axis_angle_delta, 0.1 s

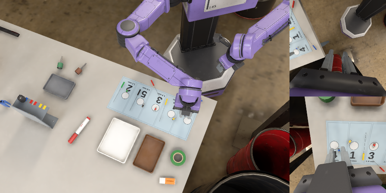R 577 -304 51, 13 -6 -99, -41 -91 0, 22. L 448 -119 152, -20 -8 -98, -38 93 0, 28. Camera 914 -465 1152, -38 1 -92, 21 98 -7

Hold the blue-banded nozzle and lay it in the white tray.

right position: 0.0 0.0 -0.2; rotation: 0.60 -0.71 0.38 0.2
left position: 2.1 -2.9 -2.6; rotation: -0.25 0.42 0.87 16.6
